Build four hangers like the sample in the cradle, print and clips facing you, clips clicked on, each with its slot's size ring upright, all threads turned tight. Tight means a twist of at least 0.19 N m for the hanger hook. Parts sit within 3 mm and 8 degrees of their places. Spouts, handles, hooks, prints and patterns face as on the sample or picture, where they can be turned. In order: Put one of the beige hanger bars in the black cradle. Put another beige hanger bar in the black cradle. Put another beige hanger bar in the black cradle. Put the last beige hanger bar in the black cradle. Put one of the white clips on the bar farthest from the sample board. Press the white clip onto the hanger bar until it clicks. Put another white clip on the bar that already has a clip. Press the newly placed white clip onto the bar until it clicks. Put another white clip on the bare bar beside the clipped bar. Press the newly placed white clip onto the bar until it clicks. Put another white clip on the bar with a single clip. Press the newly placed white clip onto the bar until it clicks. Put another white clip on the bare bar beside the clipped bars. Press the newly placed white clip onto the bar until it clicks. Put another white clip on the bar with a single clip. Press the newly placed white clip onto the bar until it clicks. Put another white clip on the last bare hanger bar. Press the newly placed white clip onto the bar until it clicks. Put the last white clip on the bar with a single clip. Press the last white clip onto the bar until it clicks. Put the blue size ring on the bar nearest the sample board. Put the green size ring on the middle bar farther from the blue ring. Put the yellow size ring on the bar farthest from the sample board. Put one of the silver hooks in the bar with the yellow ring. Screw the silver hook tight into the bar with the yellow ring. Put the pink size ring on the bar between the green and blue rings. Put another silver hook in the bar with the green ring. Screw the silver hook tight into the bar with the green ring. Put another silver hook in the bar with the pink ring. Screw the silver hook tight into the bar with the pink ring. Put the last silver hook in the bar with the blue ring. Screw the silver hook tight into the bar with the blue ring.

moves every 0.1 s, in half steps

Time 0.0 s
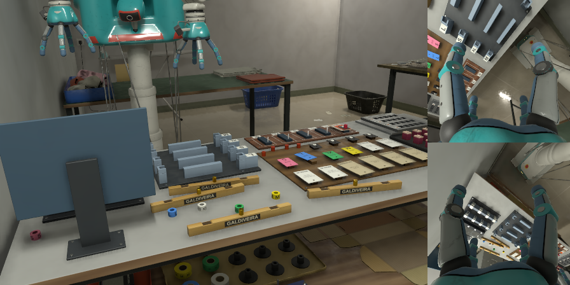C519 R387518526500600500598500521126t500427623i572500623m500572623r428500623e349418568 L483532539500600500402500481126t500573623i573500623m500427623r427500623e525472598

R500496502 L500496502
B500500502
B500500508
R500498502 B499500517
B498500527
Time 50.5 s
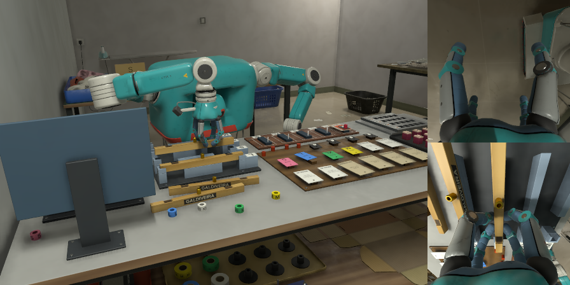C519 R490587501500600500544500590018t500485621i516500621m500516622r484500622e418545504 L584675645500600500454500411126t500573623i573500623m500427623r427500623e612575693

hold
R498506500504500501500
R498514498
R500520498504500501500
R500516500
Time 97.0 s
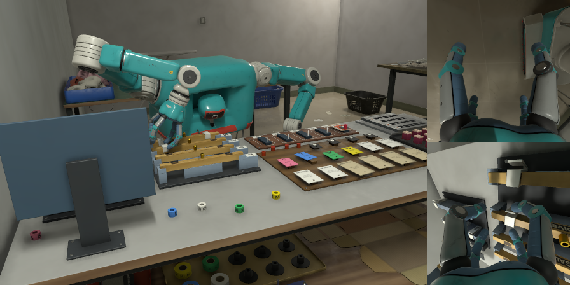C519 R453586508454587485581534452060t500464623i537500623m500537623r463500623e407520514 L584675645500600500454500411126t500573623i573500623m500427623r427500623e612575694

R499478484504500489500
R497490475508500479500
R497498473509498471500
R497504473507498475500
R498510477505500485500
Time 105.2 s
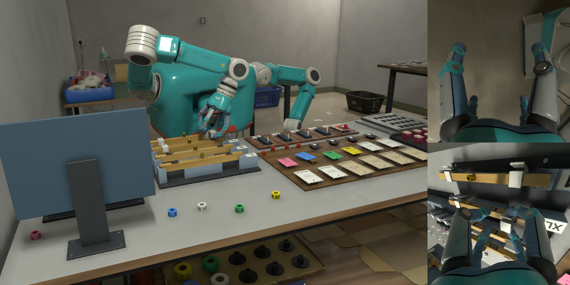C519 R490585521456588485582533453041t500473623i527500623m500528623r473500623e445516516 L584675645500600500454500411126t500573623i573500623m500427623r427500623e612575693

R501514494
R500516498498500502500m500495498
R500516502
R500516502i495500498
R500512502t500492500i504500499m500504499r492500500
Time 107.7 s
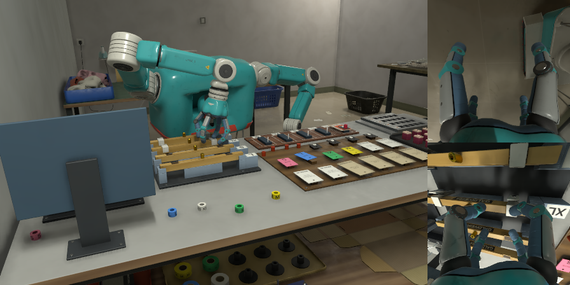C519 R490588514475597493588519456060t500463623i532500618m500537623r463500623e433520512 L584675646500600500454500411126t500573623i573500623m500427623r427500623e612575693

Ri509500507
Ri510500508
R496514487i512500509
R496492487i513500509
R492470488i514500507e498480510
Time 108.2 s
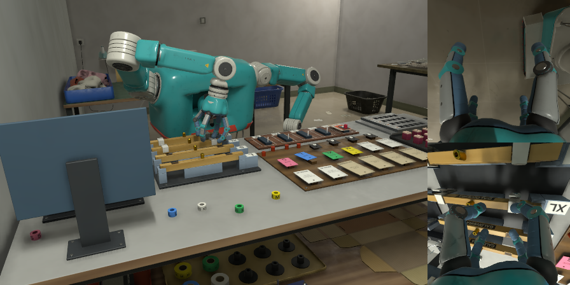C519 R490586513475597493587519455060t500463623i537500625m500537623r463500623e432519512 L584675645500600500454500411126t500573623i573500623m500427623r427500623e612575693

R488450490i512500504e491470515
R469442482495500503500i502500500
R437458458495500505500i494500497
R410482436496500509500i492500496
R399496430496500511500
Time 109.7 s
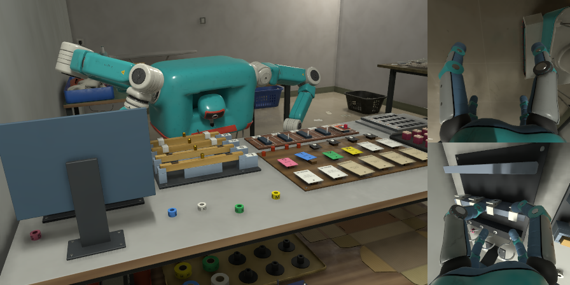C519 R429582470456589485582533453060t500463623i537500623m500537623r463500623e393524518 L584675645500600500454500411126t500573623i573500623m500427623r427500623e612575693

R496508497
R502502502
hold
R500498502
hold
R500506500500500502500
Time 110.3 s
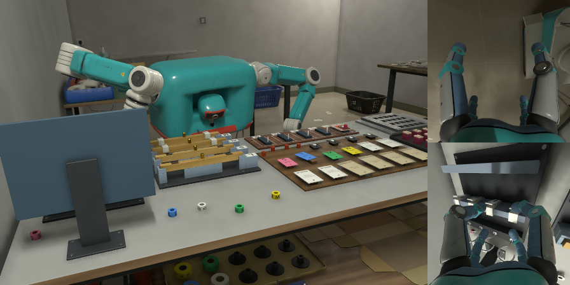C519 R429583470456589485582533453060t500463623i537500623m500537623r463500623e393525518 L584675645500600500454500411126t500573623i573500623m500427623r427500623e612575693

R500524500
R500532502
R500528502
R500520502t500505500i495500500m500492501r505500500
R500510500m500491501
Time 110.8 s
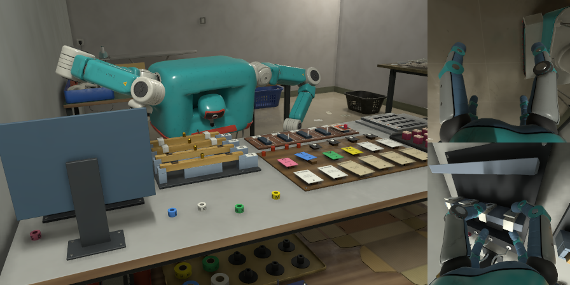C519 R429590470455588485582533453058t500464623i536500623m500536623r464500623e393527517 L584675645500600500454500411126t500573623i573500623m500427623r427500623e612575693

Rt500505500i495500500m500495500r505500500
Rt500505500i495500500m500495500r506500500
Rt500501500i499500500m500498500r502500500
Rt500509497i486500495m500485495r514500495
Rt500518493i473500488m500472487r526500488
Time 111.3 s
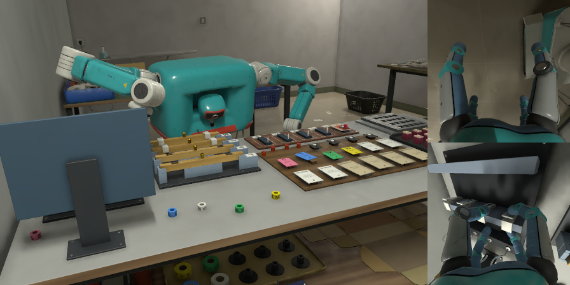C519 R429590470455588485582533453045t500470623i530500623m500529624r471500623e394527516 L584675645500600500454500411126t500573623i573500623m500427623r427500623e612575693

R500488502t500523490i467500483m500466481r531500483
R500472502t500494503i501500501m500502501r491500504
R500450502i502500502e500480508
R500432502m500502501r478500510
R503426505r490500503
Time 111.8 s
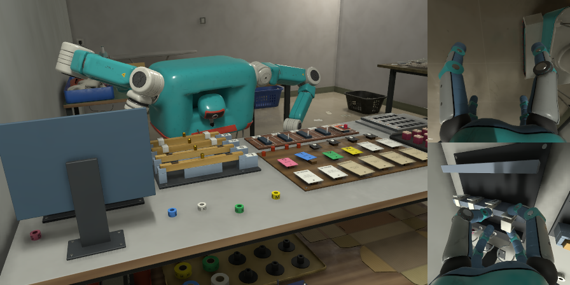C519 R429583470455588485582533453040t500476622i529500623m500528624r479500621e393524518 L584675645500600500454500411126t500573623i573500623m500427623r427500623e612575694

R510430510
R531450528i498500500m500499499r499500500
R561478552
R582504570i497500499m500498499e545484488
R592518576e557482486
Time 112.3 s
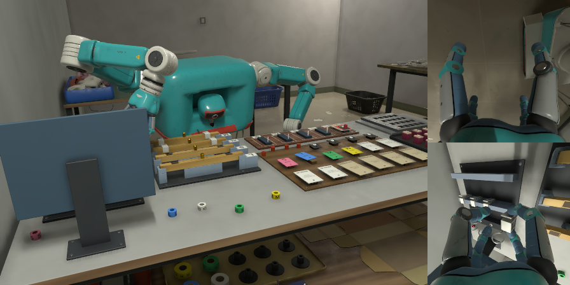C519 R441572480455588485582533453043t500473623i529500624m500529623r473500623e399519518 L584675645500600500454500411126t500573623i573500623m500427623r427500623e612575693

R584528571i497500499
R571538558
R550544538i497500499m500497499
R526540515
R508528501
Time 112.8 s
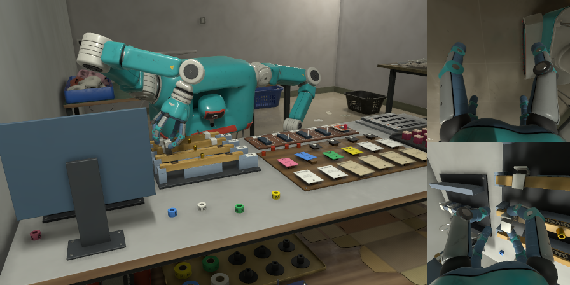C519 R458582492455588485582533453043t500473623i528500623m500528623r473500623e411520513 L584675645500600500454500411126t500573623i573500623m500427623r427500623e612575693

R500514498m500497499
Rm500496500
Ri497500499
hold
Rm500496499
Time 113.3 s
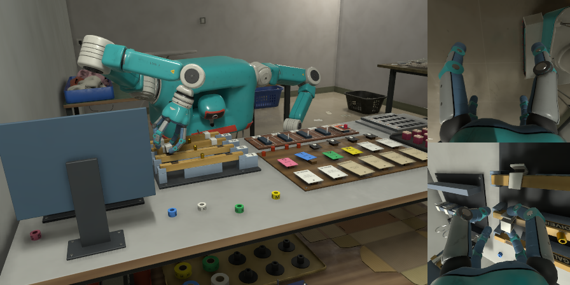C519 R458584492455588485582533453042t500473623i528500623m500528624r473500623e412520513 L584675645500600500454500411126t500573623i573500623m500427623r427500623e612575693

hold
R500502500
R501508496498500502500
R501514494i496500499m500496498
R501516496
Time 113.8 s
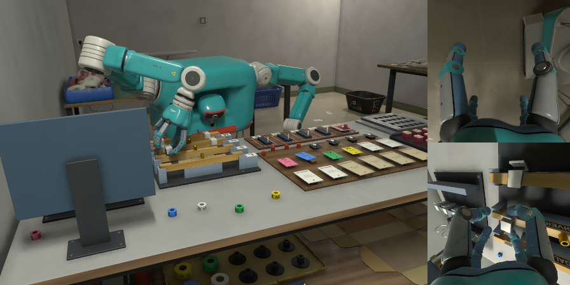C519 R458586491455588484581533453042t500473623i528500623m500528623r473500623e413521512 L584675645500600500454500411126t500573623i573500623m500427623r427500623e612575693

R500518500498500500500
R499516504m500496499
R497510504t500492500i505500499m500505499r491500500
R498504502t500491500i508500499m500508499
Ri509500499m500509499r492500500
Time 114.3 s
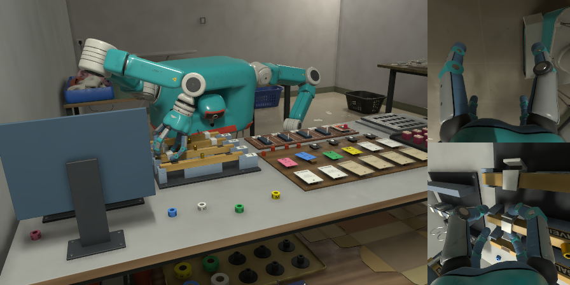C519 R458590491455588483582533452051t500467623i531500623m500531622r467500623e413523512 L584675645500600500454500411126t500573623i573500623m500427623r427500623e612575693

Ri506500500m500506500
Ri503500501m500503501
R500494502t500499500
R500482502
R500466502e499482508
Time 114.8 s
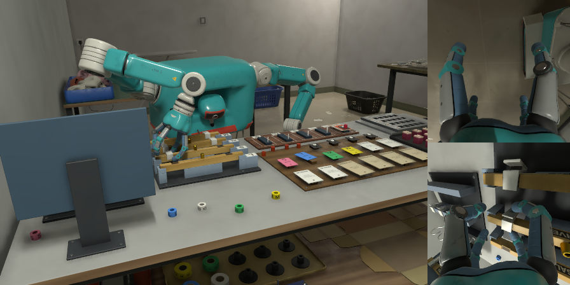C519 R458590491455588483582533452060t500463623i537500623m500537623r463500623e413522512 L584675645500600500454500411126t500573623i573500623m500427623r427500623e612575693

R499464496500500498500
R498472487503500493500
R498484479507500485500
R497494473511500476500
R497502473511500474500
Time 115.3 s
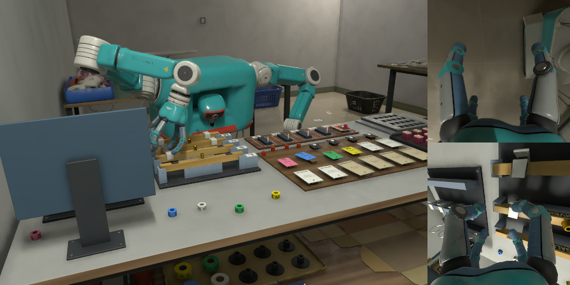C519 R458584487464593488585526454061t500463623i537500623m500537623r463500623e408521513 L584675645500600500454500411126t500573623i573500623m500427623r427500623e612575694

R497508475508500479500
R499514482502500488500
R501522492501500496500
R500526500
R498534500i501500501
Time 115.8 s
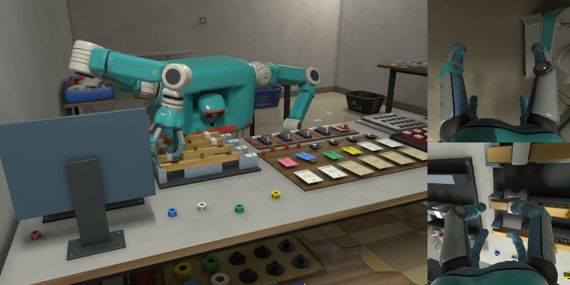C519 R458587484474596492587519455061t500463623i534500621m500537623r463500623e404524513 L584675646500600500454500411126t500573623i573500623m500427623r427500623e612575694

R497534495i503500502
Ri506500504
Ri508500506
Ri509500507
Ri511500508
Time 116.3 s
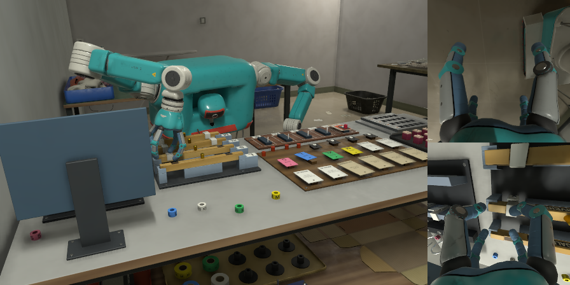C519 R458588485476597493588519456061t500463623i531500618m500537623r463500623e404525513 L584675646500600500454500411126t500573623i573500623m500427623r427500623e612575694

R496514491i512500508
R494494491i514500508
R492472490i514500507
R487448493i513500504e496478511
R468442488495500505500i503500500e483478517
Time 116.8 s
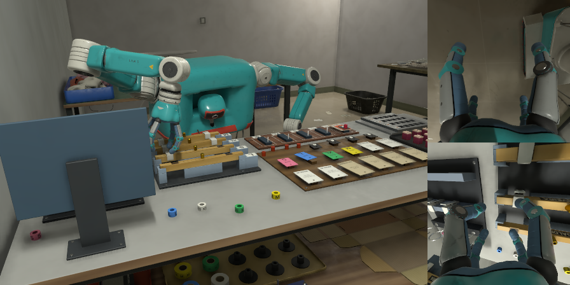C519 R456580483474596492587520455061t500463623i545500627m500537623r463500623e403522514 L584675645500600500454500411126t500573623i573500623m500427623r427500623e612575693

R432460473494500509500i494500497e466490518
R402484459495500515500i492500497
R387496452493500517500
R387502452492500519500
R389506453493500517500i499500499
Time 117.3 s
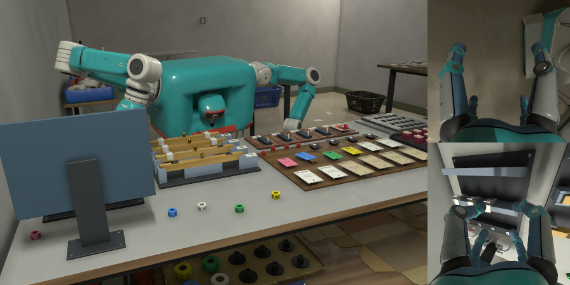C519 R429577471461591487584529454061t500463623i538500624m500537623r463500623e392523519 L584675645500600500454500411126t500573623i573500623m500427623r427500623e612575693

R406512460495500515500
R430522473
R458524484499500506500e489504506
R483518493
R498508500
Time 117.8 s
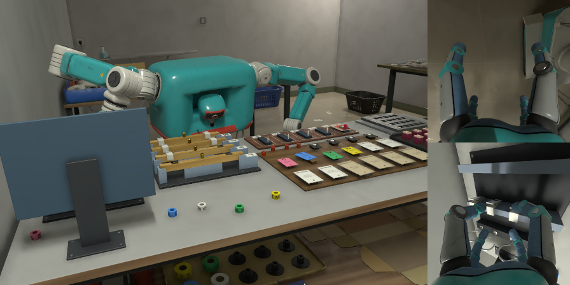C519 R416582465455588485582533453061t500463623i537500623m500537623r463500623e386526521 L584675645500600500454500411126t500573623i573500623m500427623r427500623e612575693

hold
R500500500
hold
hold
R498514502
R498530502498502500500
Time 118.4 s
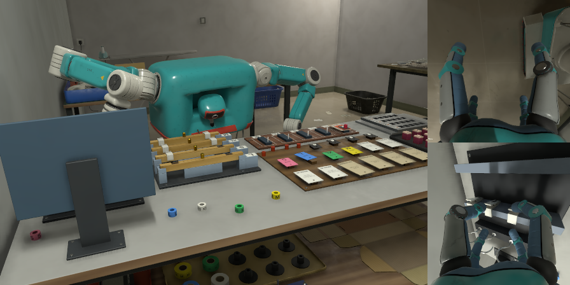C519 R416585465455588485582533453061t500463623i537500623m500537623r463500623e386527521 L584675645500600500454500411126t500573623i573500623m500427623r427500623e612575693

R498534502
R500526502t500504500i496500500m500496500r504500500
R500512502t500505500i495500500m500490500r505500500
R500504500t500505500i495500500m500495500r505500500
R500500500t500505500i495500500m500495500r505500500
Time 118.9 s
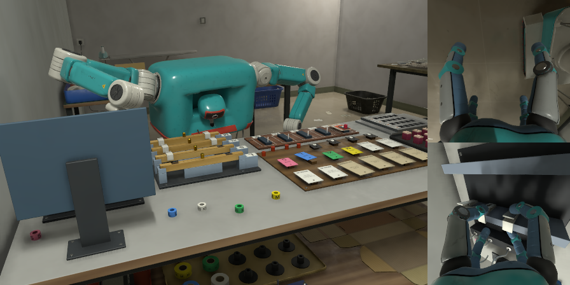C519 R416590465455588485581533452049t500468623i532500623m500531623r468500623e386528520 L584675645500600500454500411126t500573623i573500623m500427623r427500623e612575693

Rt500505500i495500500m500497500r505500500
Rt500501500i499500500m500498500r501500500
Rt500508497i488500496m500487496r512500496
Rt500516493i477500490m500477490r523500490
Rt500518492i473500488m500473487r526500488
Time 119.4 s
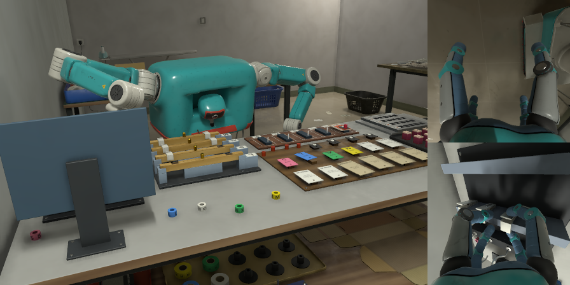C519 R416590465455588485581533452030t500483619i526500622m500526622r485500617e386528520 L584675645500600500454500411126t500573623i573500623m500427623r427500623e612575693

Rt500494503i501500502m500501501r492500504
hold
Rm500502501
Rr492500502
hold
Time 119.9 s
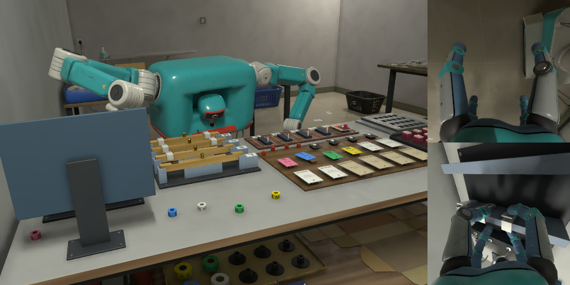C519 R416590465455588485581533452042t500473623i529500624m500529623r474500623e386528520 L584675645500600500454500411126t500573623i573500623m500427623r427500623e612575693

Ri498500499m500499500
hold
R500486502i497500499m500498500
R500470502
R500448502m500497499
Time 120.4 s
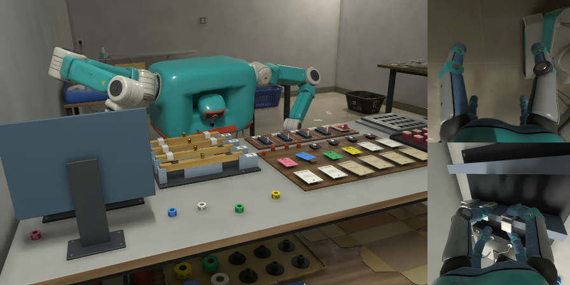C519 R416587465455588485581533452043t500473623i528500623m500529624r473500623e386528521 L584675645500600500454500411126t500573623i573500623m500427623r427500623e612575693

R498432500
R507426503m500496499
R522432512i497500499
R550450528
R581472544e541476487
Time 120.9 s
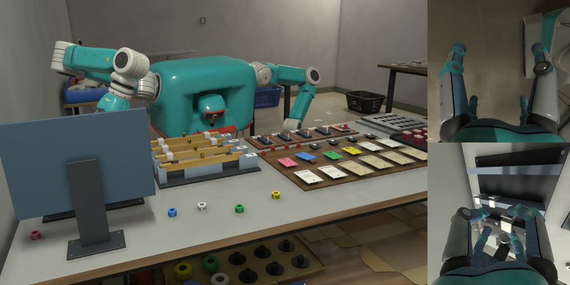C519 R424571469456588485582533452042t500473623i528500623m500528624r473500623e388524521 L584675645500600500454500411126t500573623i573500623m500427623r427500623e612575693

R604490554m500496499e556472482
R613496558
R613498560i497500499
R615500560
R615500560e592470489
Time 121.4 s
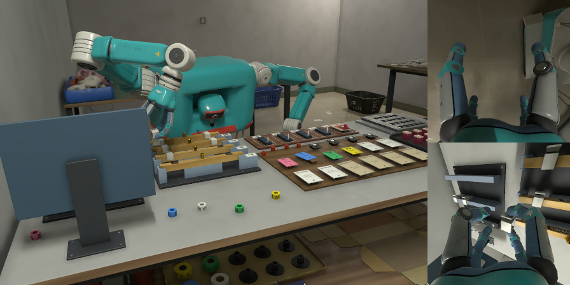C519 R454571485455588485581533452042t500473623i528500623m500528624r473500623e406518516 L584675645500600500454500411126t500573623i573500623m500427623r427500623e612575693

R613502560e598466498
R613498560i496500499m500495498e602476499
R611500557e602488501
R613500558e605494505
R613502558e606502512
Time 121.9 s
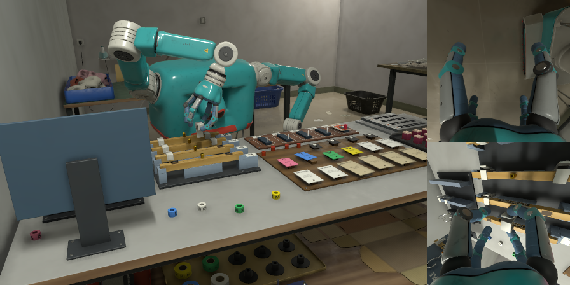C519 R484571501455588485581533452041t500473623i528500623m500527623r473500623e434512516 L584675645500600500454500411126t500573623i573500623m500427623r427500623e612575694

R589522545e588512508
R554550526m500496499e557524499
R523558506e530528491
R509550498
R503530496i495500499
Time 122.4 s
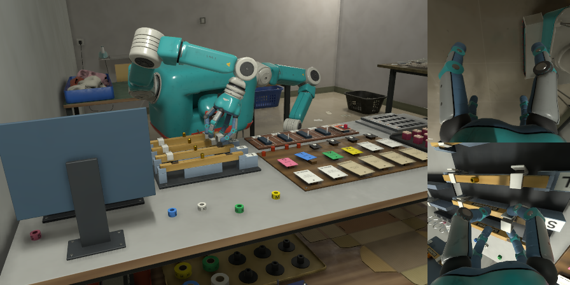C519 R495583505455588485581533452041t500473623i528500623m500527623r473500623e448518516 L584675645500600500454500411126t500573623i573500623m500427623r427500623e612575693

R498512498
hold
hold
R500498500
R501504496500500502500m500495499
R501510494499500504500
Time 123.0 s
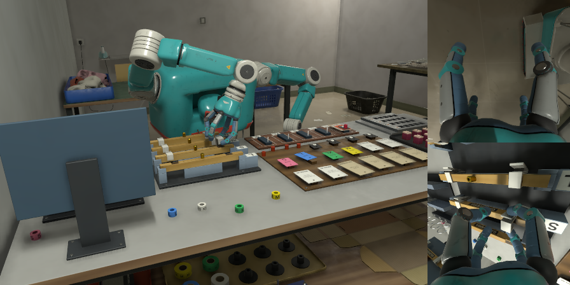C519 R495585504455588485581533452041t500473623i528500623m500528623r473500623e449519515 L584675645500600500454500411126t500573623i573500623m500427623r427500623e612575694

R501514496
R500516500m500495499
R500516502
R500514502t500496500i499500499m500499499r496500500
R500508502t500490500i506500499m500506499r491500500
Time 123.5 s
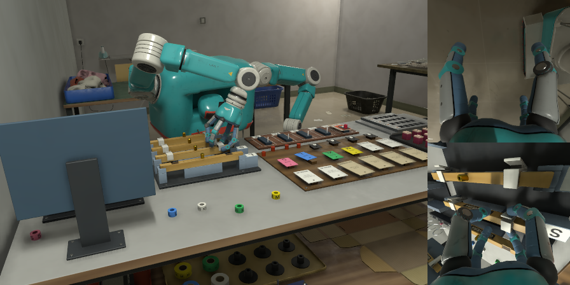C519 R495590504454587485581534452042t500472623i528500623m500528623r472500623e450522514 L584675645500600500454500411126t500573623i573500623m500427623r427500623e612575694

R498502502i507500499m500508499r491500500
Ri508500499m500508500
Ri505500500
R500494502i503500501
R500488502
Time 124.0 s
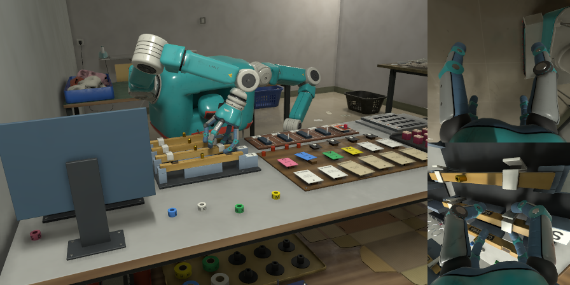C519 R495590504454587485581534452060t500463623i536500623m500536623r463500623e450522514 L584675645500600500454500411126t500573623i573500623m500427623r427500623e612575694

R500474502
R498464500
R499468494501500496500
R499478484502500490500
R499488475506500479500
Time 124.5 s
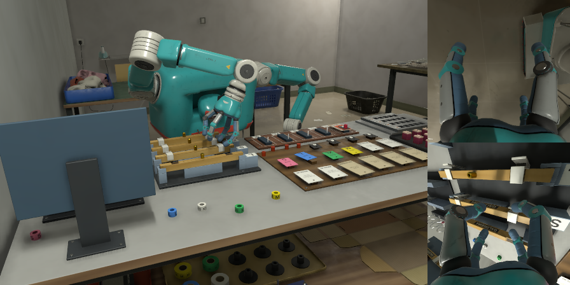C519 R495584502457589485582532452060t500463623i537500623m500537623r463500623e448519515 L584675645500600500454500411126t500573623i573500623m500427623r427500623e612575694

R497496473509500471500e448502486
R495504475509498475500e454506487
R496510479507498483500e471508491
R500520488504500491500
R501526496
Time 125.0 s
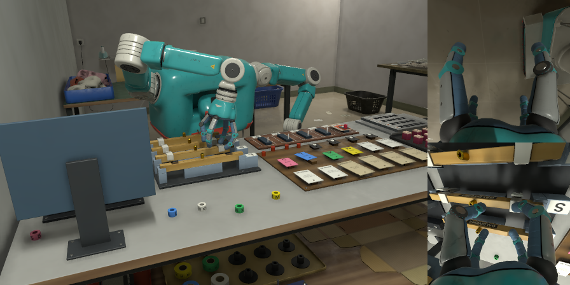C519 R495586496474596491587519455060t500463623i536500623m500537623r463500623e438521512 L584675645500600500454500411126t500573623i573500623m500427623r427500623e612575693

R498528500500500500500
R496534497
Ri504500503
R496528491i507500505
Ri509500506
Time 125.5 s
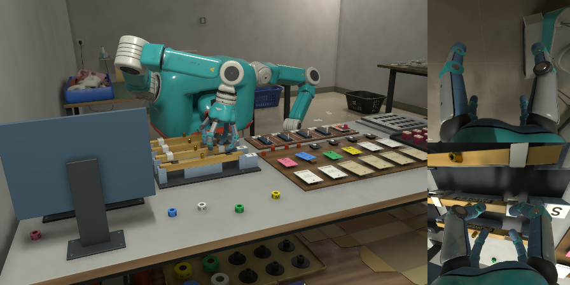C519 R496588498476597493588519456060t500463623i531500619m500537623r463500623e438522511 L584675646500600500454500411126t500573623i573500623m500427623r427500623e612575694

Ri510500507
R496522489i512500507
R496504489i513500508
R494482491i514500507
R491460492i514500505
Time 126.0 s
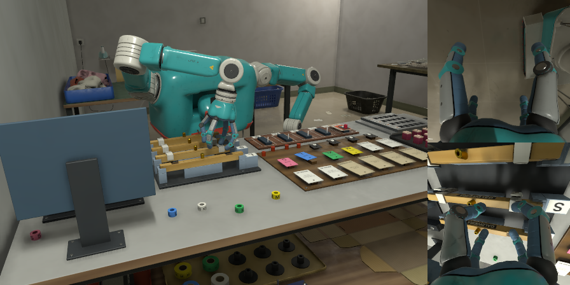C519 R495585496475597493587519455060t500463623i540500626m500537623r463500623e438522511 L584675645500600500454500411126t500573623i573500623m500427623r427500623e612575693

R481442494
R450446485495500503500i497500498
R416468470497500506500i492500497e434480506
R394488460497500507500
R386496458497500507500
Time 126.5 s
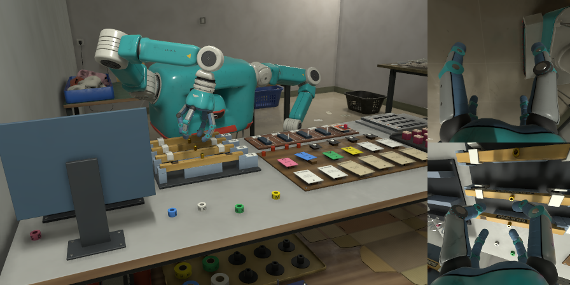C519 R476576489471595490586521455060t500463623i538500624m500537623r463500623e424517513 L584675645500600500454500411126t500573623i573500623m500427623r427500623e612575693

R380500457498500510500i498500499
R380502457498500510500e414508512
R382500458497500507500e419508517
R382500458497500507500e421512520
R380502455496500509500e427516521
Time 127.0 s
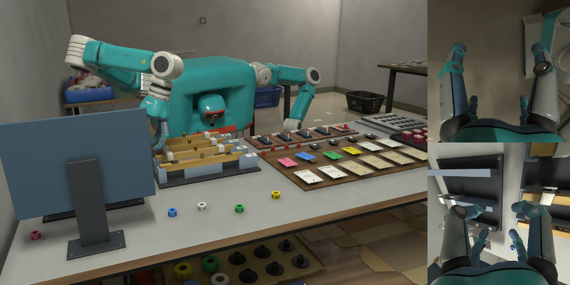C519 R444577477464592488585527454060t500463623i537500623m500537623r463500623e401520516 L584675645500600500454500411126t500573623i573500623m500427623r427500623e612575693

R380502455496500509500e432516524
R382500458497500507500e438516525
R384500458499500508500
R386502458499500508500
R395506462497500507500
